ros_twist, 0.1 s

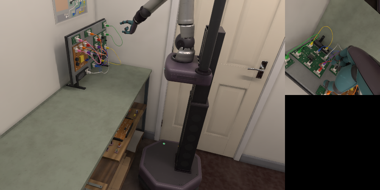R 502 -242 1257, 96 -22 -18, -22 -19 -96, 29, tips 15 16 124, 15 78 126, 6 43 74, -10 40 66, -21 39 59. Base. Camera 120 1258 1667, 11 -84 -53, -98 -17 7

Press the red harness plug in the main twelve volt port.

twist: {linear: {x: 0.021, y: 0.208, z: 0.055}, angular: {x: 0.39, y: 0.12, z: 0.39}}
gripper: {position: 0.029}
thumb: {thumb_x: 0.000, thumb_y: 0.000, thumb_z: 0.000}
index: {index_x: 0.000, index_y: 0.000, index_z: 0.000}
middle: {middle_x: 0.000, middle_y: 0.000, middle_z: 0.000}
ring: {ring_x: 0.000, ring_y: 0.000, ring_z: 0.000}
little: {little_x: 0.000, little_y: 0.000, little_z: 0.000}
cmd_vel: {linear: {x: 0.000, y: 0.000}, angular: {z: 0.00}}
